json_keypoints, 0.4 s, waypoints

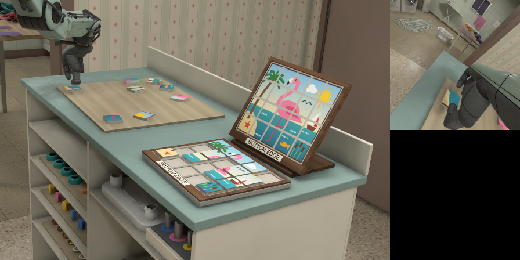R 225 693 38, 0 0 -100, -34 94 0, 30, tips 22 22 129, 22 90 130, 8 53 90, -14 49 79. Base. Camera 377 -1286 611, 14 93 -35, 99 -12 7
{"arm": {"points": [224.9, 693.2, 157.5, 233.5, 669.5, 37.6, 216.6, 716.6, 37.5], "thumb": [21.8, 22.2, 128.6], "index": [21.8, 90.1, 130.3], "middle": [8.2, 52.7, 89.6], "ring": [-13.8, 48.7, 79.1]}, "base": [0.0, 0.0, 0.000]}

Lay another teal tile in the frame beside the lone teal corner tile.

{"arm": {"points": [225.3, 692.7, 130.5, 234.1, 668.9, 10.5, 217.0, 716.6, 10.5], "thumb": [21.9, 22.3, 128.6], "index": [21.7, 90.2, 130.7], "middle": [8.2, 52.7, 89.1], "ring": [-13.8, 48.6, 78.7]}, "base": [0.1, 0.0, 0.000]}
